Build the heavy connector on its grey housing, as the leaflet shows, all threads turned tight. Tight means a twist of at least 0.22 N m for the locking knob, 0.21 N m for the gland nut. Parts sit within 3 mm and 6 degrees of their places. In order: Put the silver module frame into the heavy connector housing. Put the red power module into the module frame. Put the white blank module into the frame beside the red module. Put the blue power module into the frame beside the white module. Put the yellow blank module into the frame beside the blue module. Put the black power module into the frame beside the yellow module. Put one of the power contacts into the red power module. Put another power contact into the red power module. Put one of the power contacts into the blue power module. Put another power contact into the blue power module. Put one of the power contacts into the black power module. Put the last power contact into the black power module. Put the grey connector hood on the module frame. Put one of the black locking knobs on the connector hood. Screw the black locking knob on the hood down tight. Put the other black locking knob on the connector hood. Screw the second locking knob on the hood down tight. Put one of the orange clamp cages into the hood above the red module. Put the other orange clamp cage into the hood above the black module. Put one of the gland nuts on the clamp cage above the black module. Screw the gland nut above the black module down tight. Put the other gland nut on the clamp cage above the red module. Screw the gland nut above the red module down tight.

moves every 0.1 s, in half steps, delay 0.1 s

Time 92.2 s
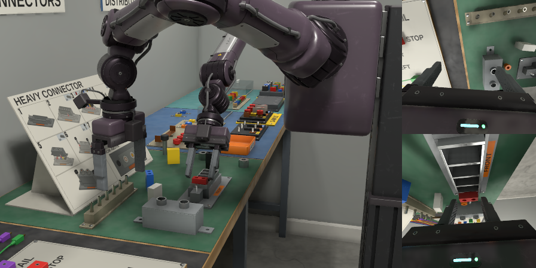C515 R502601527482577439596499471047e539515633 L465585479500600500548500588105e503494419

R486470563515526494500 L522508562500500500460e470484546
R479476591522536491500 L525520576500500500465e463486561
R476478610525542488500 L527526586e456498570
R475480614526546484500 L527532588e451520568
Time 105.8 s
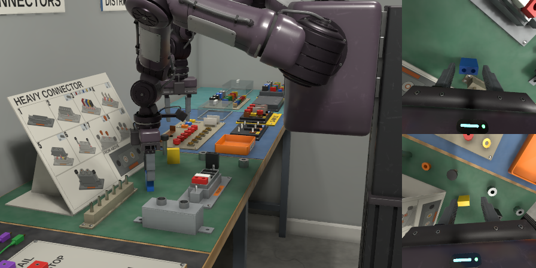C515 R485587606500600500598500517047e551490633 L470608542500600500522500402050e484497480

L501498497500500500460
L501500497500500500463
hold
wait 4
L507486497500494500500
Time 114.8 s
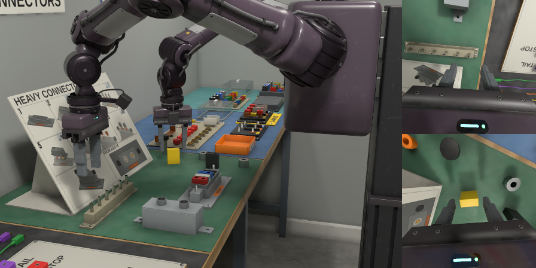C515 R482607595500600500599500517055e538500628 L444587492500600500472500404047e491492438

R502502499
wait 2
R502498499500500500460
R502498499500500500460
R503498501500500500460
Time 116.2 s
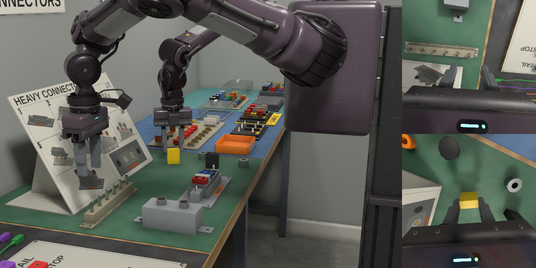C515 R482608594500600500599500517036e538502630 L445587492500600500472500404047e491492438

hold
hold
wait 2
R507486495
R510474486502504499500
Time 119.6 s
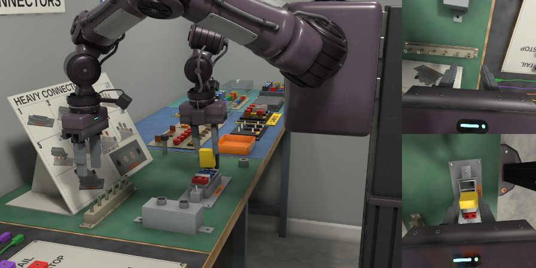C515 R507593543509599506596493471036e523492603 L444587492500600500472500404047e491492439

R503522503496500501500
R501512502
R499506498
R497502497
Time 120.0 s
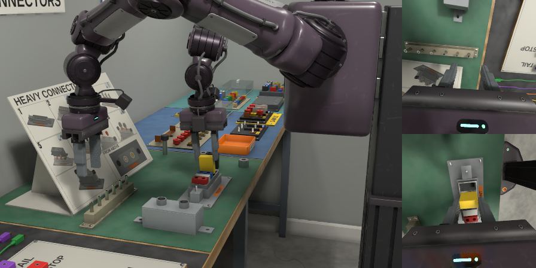C515 R507597543508600504596493472036e522494604 L444587492500600500472500404047e491492439

R497500499497500503500
R500502500496500506500
R503506503494500511500
R505508502492500512500
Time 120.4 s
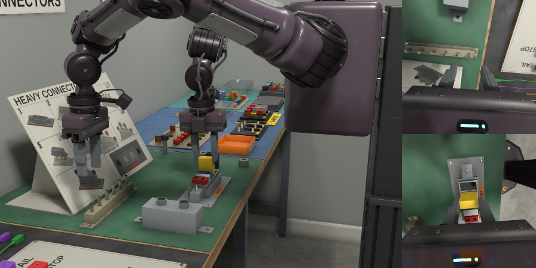C515 R507598543507600503596494472036e522495604 L445587492500600500472500404047e491492439

R503504503
R503500501499500503500
hold
hold
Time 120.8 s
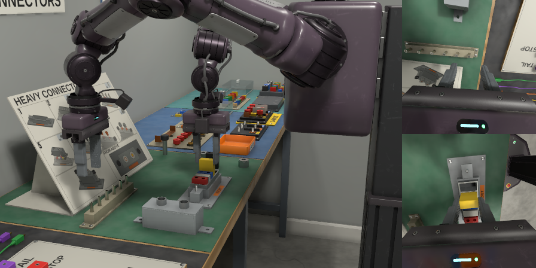C515 R507599543502600499596498472036e524496607 L444587492500600500472500404047e491492439

R503512501
R503524501499500503500
R503528503497500503500
R503524503
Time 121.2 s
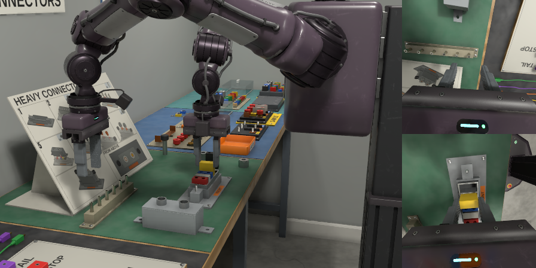C515 R507603543500600499596499472036e523498607 L444587492500600500472500404047e491492439

R503516503
R503510501
hold
hold
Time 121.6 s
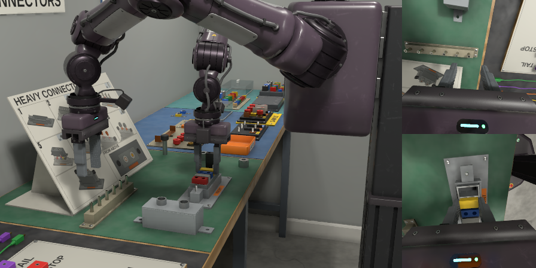C515 R507606544500600498596499472036e522500607 L444587492500600500472500404047e491492439

R503500501501500502511
hold
hold
hold
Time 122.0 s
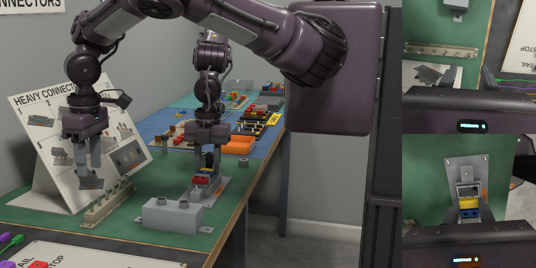C515 R507606543499600499596500472036e522500607 L444587492500600500472500404047e491492439

hold
hold
hold
hold
R503480501
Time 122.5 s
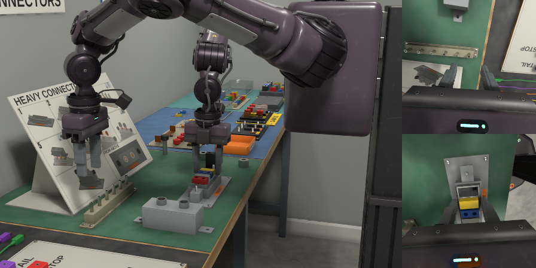C515 R507606544499600499596500472047e522500607 L444587492500600500472500404047e491492439

R504462505498500501508
R505460524
R508470548
R509482574502498499500e544482554
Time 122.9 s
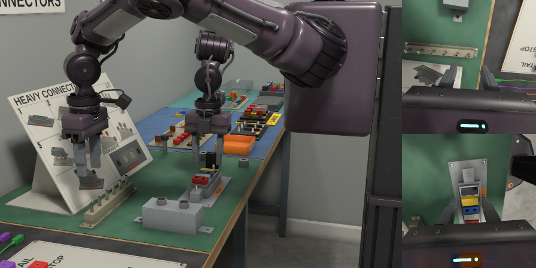C515 R508599547499600498596500472055e525496611 L444587492500600500472500404047e491492439

R511492590e553486561
R511500596
R510504595502500499500
R511506584
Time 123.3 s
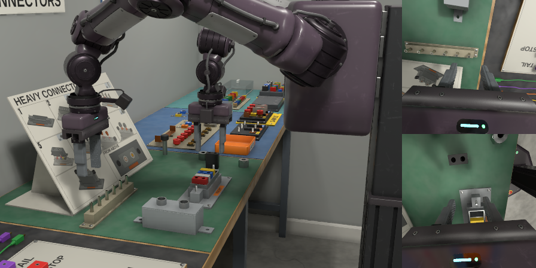C515 R510598567499600499596500472055e537494625 L444587492500600500472500404047e491492439

R510506571502498499500
R506504555
R506504543
R504504526
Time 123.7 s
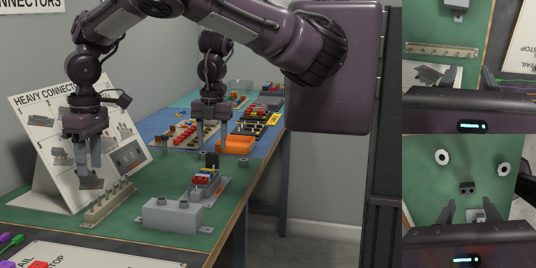C515 R511600582500600499596500473055e550496636 L445587492500600500472500404047e491492439

R503502514
R500498506
R501498502
hold
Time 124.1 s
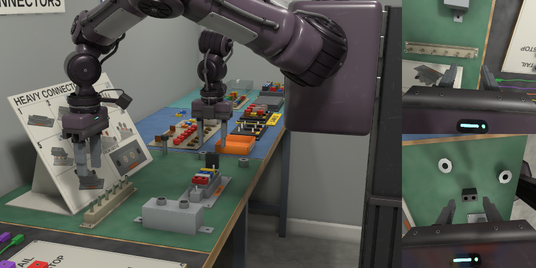C515 R511600584500600500596500473055e551497637 L444587492500600500472500404047e491492439

hold
hold
hold
R503498497
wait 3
R502514499
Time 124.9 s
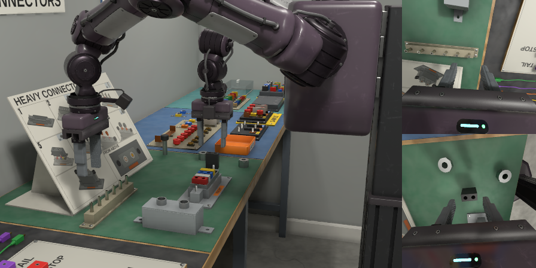C515 R511600584500600500596500473055e551497636 L444587492500600500472500404047e491492439

R504528499
R504532500e489530504
R503528501e488530502
R502518499e492516501
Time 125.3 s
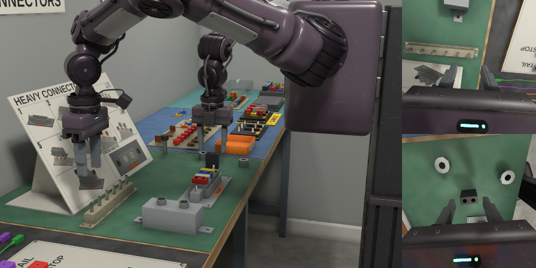C515 R511606584500600500596500473055e549502637 L444587492500600500472500404047e491492439

R502508499
hold
hold
R502498499500498500460
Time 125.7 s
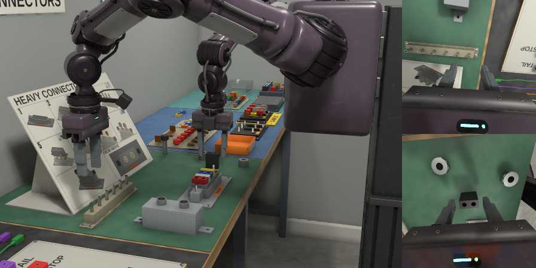C515 R511608584500600500596500473055e549502637 L445587492500600500472500404047e491492439

R502498499500498500460
R500500500500500500460
hold
R503498501500500500460
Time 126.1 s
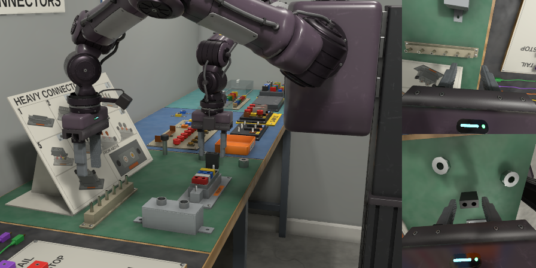C515 R511608584500600500597500474044e548502637 L444587492500600500472500404047e491492439

R504498500500500500463
hold
hold
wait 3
R500488489502500499500
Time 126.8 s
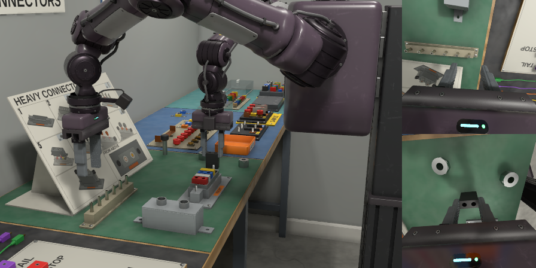C515 R511608584500600500597500474036e549502637 L444587492500600500472500404047e491492439

R500476477
R498466456503500497500
R497458435502502495500
R496452416504502494500
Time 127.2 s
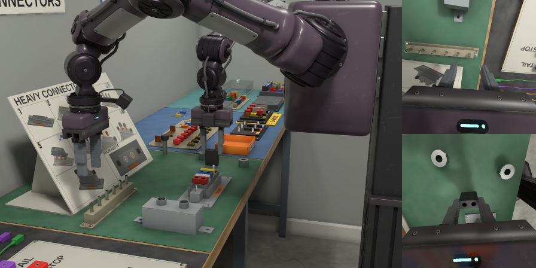C515 R511602577502600501596498474036e542498631 L445587492500600500472500404047e491492439

R494450406504502494500
R495456410504502494500
R498468422502502495500e454480430
R497482437502500495500e463488441
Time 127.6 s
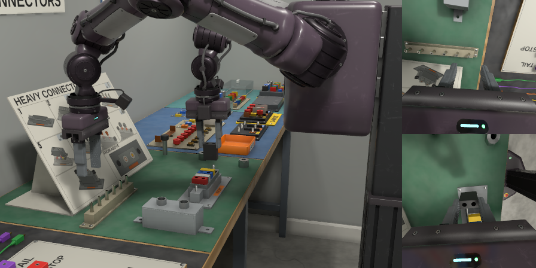C515 R509593559506600504596495472036e532494619 L444587492500600500472500404047e491492439

R497494454e474488450
R501506474499500498500e487488466
R503510490e495490481
hold
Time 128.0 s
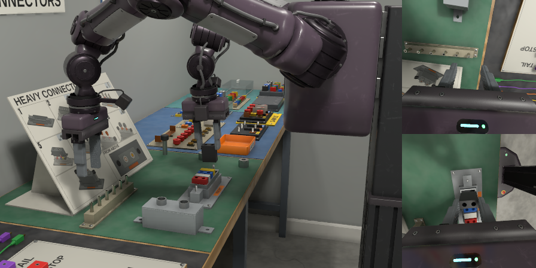C515 R509592548509599506596493472036e526491608 L444587492500600500472500404047e491492439

hold
hold
R503500501
hold
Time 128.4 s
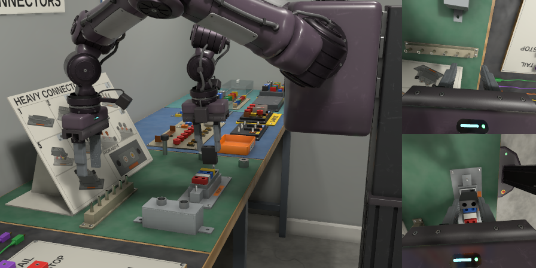C515 R509593548509599505596493472036e526490607 L444587492500600500472500404047e491492439

hold
hold
R503498503
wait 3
R503516501
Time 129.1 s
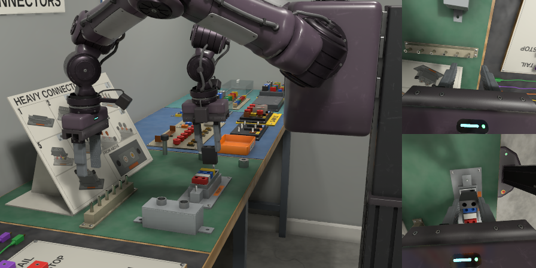C515 R509592548509599505596493472036e526490607 L444587492500600500472500404047e491492439

R503530501
R503524501
R502514499
R499506498
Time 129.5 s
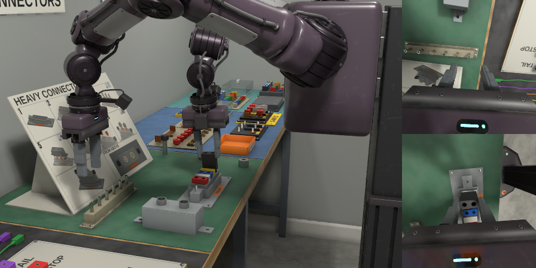C515 R509597548509599505596493472036e524493607 L444587492500600500472500404047e491492439

R497500497
R497500499499502503500
R501504502497502508500
R503506503494500511500
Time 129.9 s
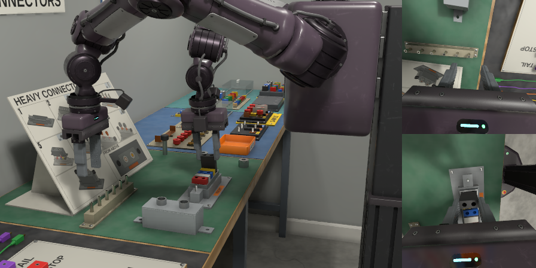C515 R508598548509599505596493471036e524494606 L445587492500600500472500404047e491492439

R504508505494500511500
R503506503497500508500
hold
hold
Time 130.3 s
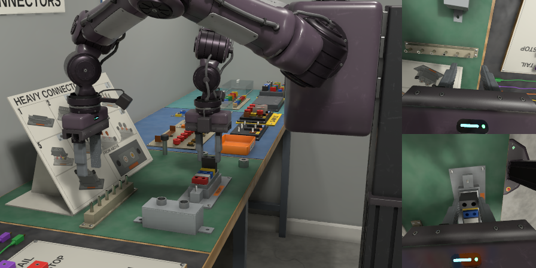C515 R509600548502600501596498472036e525494610 L445587492500600500472500404047e491492439

R503510501499500503500
R503522503
R503528503499500503500
R503526503
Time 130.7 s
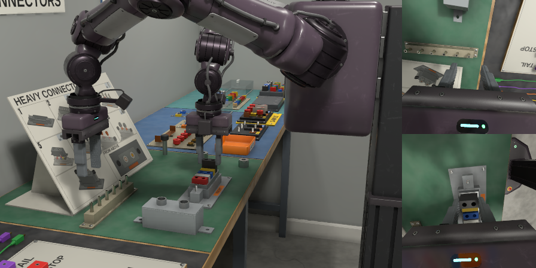C515 R509603549501600501596499472036e524497610 L444587492500600500472500404047e491492439

R503518503498500501500
R503508501
hold
hold
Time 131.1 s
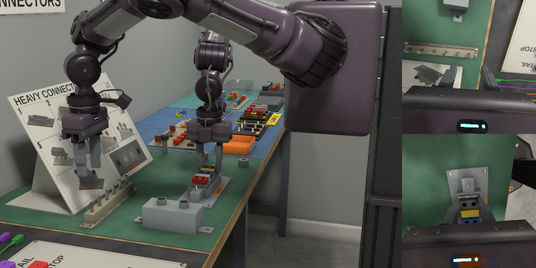C515 R509606549500600500596500471036e524499610 L444587492500600500472500404047e491492439

R503502501500500500511
hold
hold
hold
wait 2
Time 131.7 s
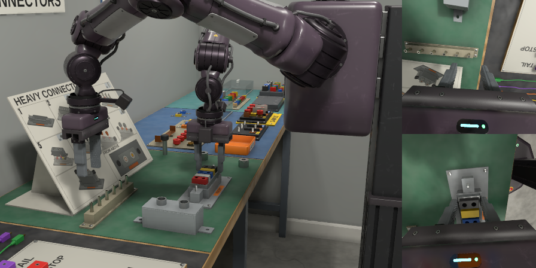C515 R509607549501600500596499471047e524499610 L444587492500600500472500404047e491492439

R504498499
hold
hold
hold
R503480501 L503510501500500500474
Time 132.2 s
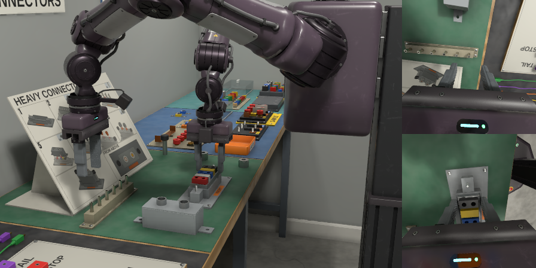C515 R509607549501600500596499472047e524499610 L444587492500600500472500404047e491492439

R502462506 L503524501
R503462529 L503536501e486528503
R505470554 L503544501e483542500
R507470574 L503542501e486534503
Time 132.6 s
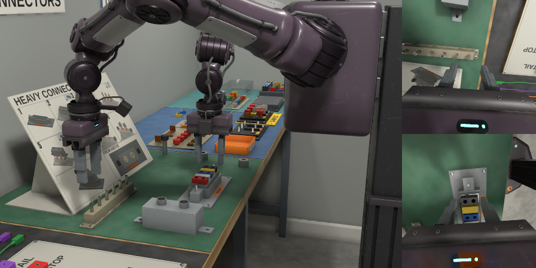C515 R509601551501600500596500472047e527495613 L444592492500600500472500404047e490495439

R508468587 L503534503
R507466591e575482561 L505520502
R508466587 L504510500
R506468577501500502500 L502504499
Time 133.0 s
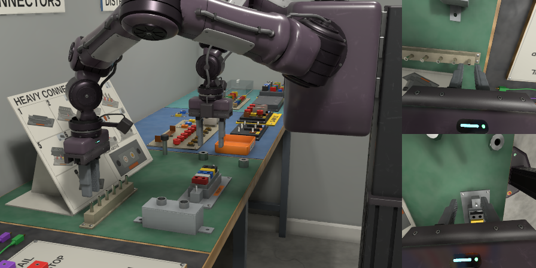C515 R510594569501600500596499471047e542491627 L444600492500600500472500404021e488500439

R506474566
R505480552
R502484540
R503490525
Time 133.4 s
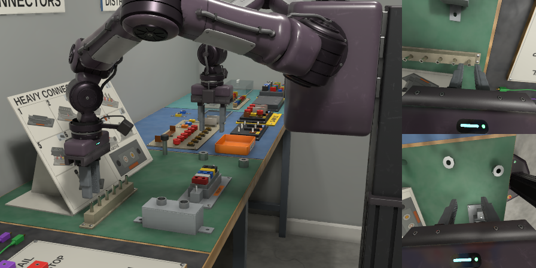C515 R511588584500600500596500472047e556491636 L445600492500600500472500404021e488501439

R503494514
R502496506
hold
hold
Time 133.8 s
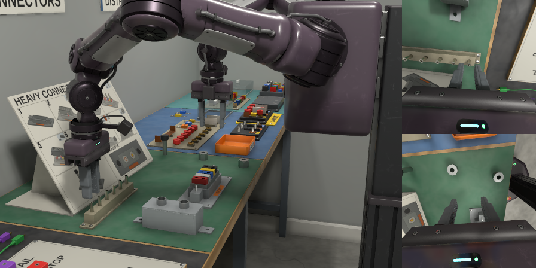C515 R511587588500600500596500472047e559492638 L444600492500600500472500404021e488501439

hold
hold
hold
R501498497
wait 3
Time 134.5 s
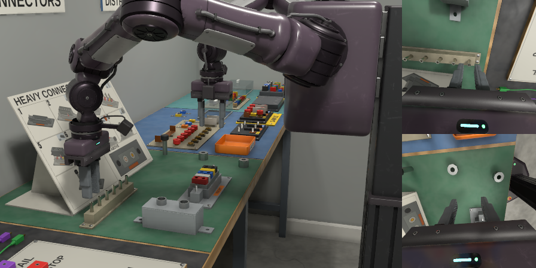C515 R511586588500600500596500471047e559491638 L444600492500600500472500404021e488501439

L502510499
L502520499e493520503
L502528499e491532499
L502528499
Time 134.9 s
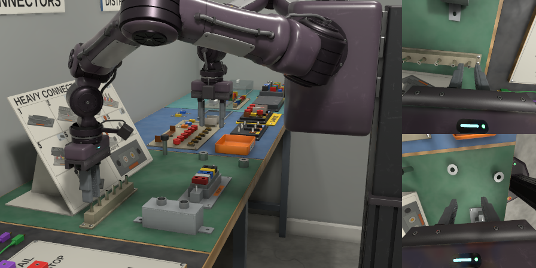C515 R511586588500600500596500471047e559491638 L444604492500600500472500404021e487504438

L502520499
L502508499
hold
hold
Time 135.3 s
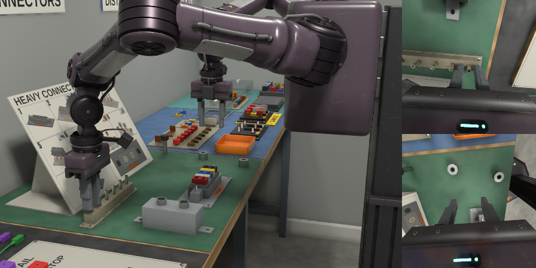C515 R511586588500600500596500471047e559491638 L444607492500600500472500404021e486506439

L502498499500500500479
hold
hold
hold
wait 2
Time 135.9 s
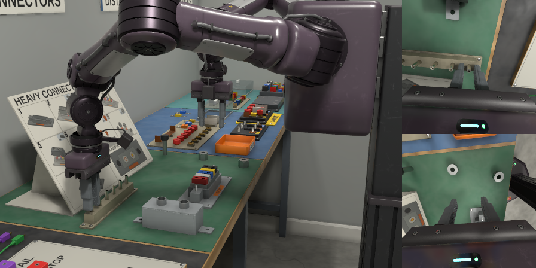C515 R511586588500600500596500471047e559491638 L444607492500600500472500404012e486506439

hold
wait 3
L502488499
L502474499
L503462501
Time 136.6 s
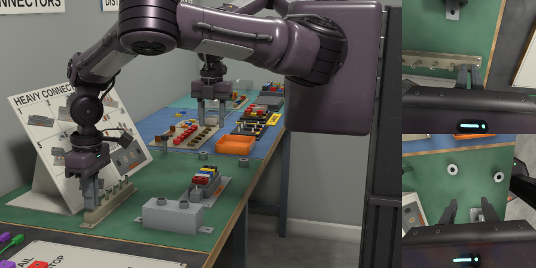C515 R511586588500600500596500471047e559491638 L444606492500600500472500404007e486506439

L508458503
L527464515
L550472530
L570478544
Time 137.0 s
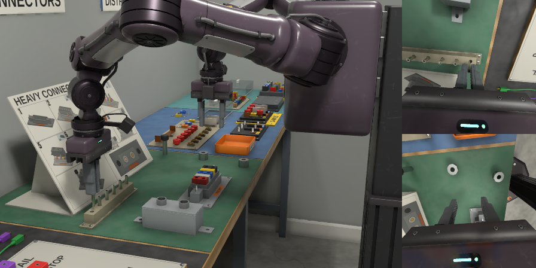C515 R511586587500600500596500471047e559491638 L447599493500600500472500404007e488503437

L584482551
L589484554e496488519
L589486554e494486528
L589488554
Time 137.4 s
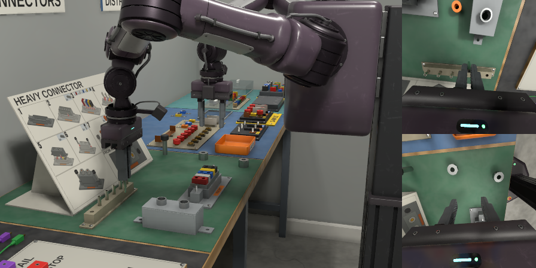C515 R511586588500600500596500471047e559491638 L463594504500600500472500404007e488500439

L590490556
L589492554
L587494554e491482559
L576496548e498470561
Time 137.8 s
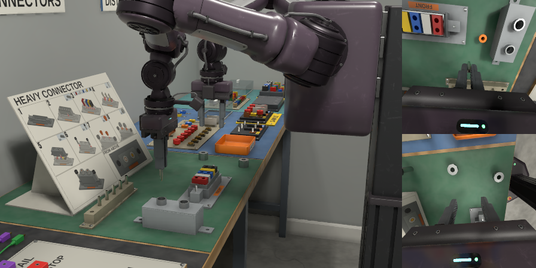C515 R511586588500600500596500471047e559491638 L483592517500600500472500404007e485499447

L567496541e498478550
L555498531
L540502521
L525506514
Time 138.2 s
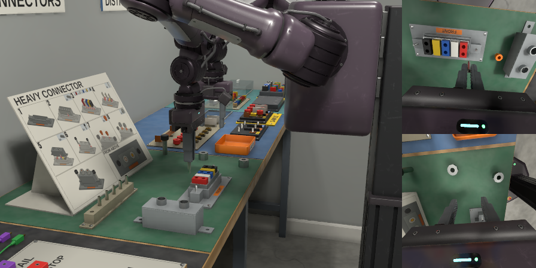C515 R511586588500600500596500471047e559491638 L499592527500600500472500404007e484494461

L514504508502502499500
hold
L503500497
hold
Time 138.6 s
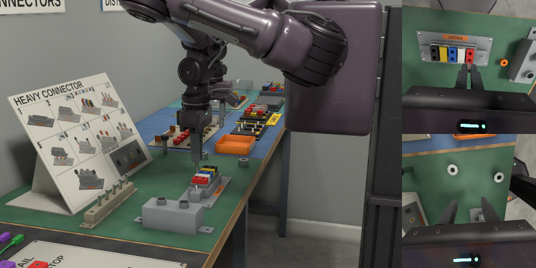C515 R511587588500600500596500471047e559491638 L501593529500600500471500404007e484495462

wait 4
L501500497
hold
L501498497
hold
hold
L499506498498500501500
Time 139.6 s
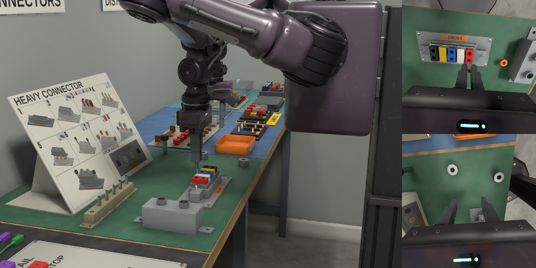C515 R511586588500600500596500471047e559491638 L501593528500600500471501404007e484495462

L499512498
L499514498
L500510500
L502508499
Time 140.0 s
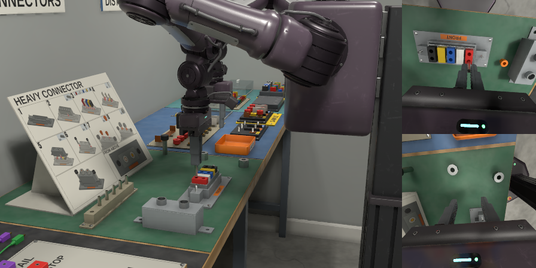C515 R511586588500600500596500471047e559491638 L500595528500600499471499404007e484496463

L503508497
hold
hold
hold
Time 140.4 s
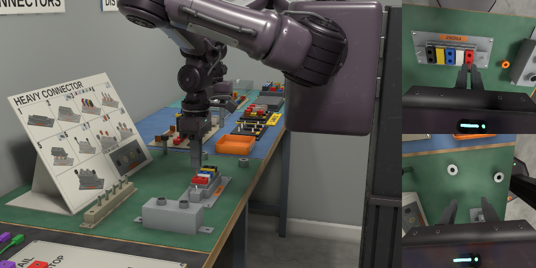C515 R511586588500600500596500471047e559491638 L501597528500600499471500404007e483497464

L501510497
L501520497
L502524499
L502522499
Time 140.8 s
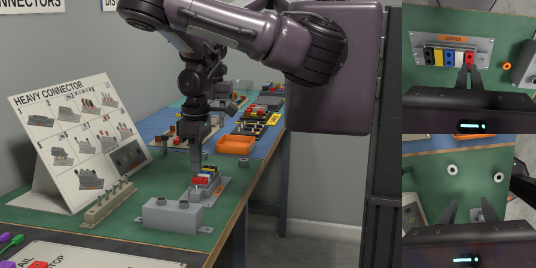C515 R511586588500600500596500471047e559491638 L501600528500600499471500404007e483499464

L501516497
L501508497
hold
L502500499
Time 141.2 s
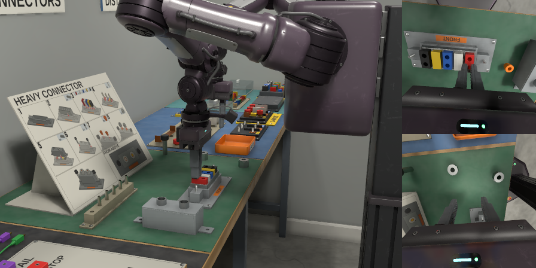C515 R511586588500600500596500471047e559491638 L501603528500600499471500404007e482501465

hold
hold
L502500499500500500510
L502500499500500500508
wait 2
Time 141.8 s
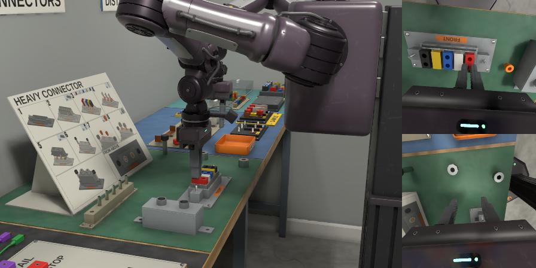C515 R511586588500600500596500471047e559491638 L501603528500600499471499404007e482501466

hold
hold
hold
hold
